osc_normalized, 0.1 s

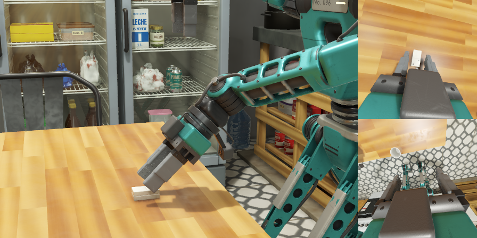R 423 -106 1022, 0 0 -100, 0 -100 0, 94. L 584 240 787, 71 0 -71, 0 -100 0, 42. Camera 760 1101 1129, -25 -93 -25, -97 26 0

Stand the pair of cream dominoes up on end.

[0.000, 0.000, 0.000, 0.000, 0.000, 0.000, -1.00, 0.006, -0.003, -0.031, 0.000, 0.000, 0.000, 0.10]
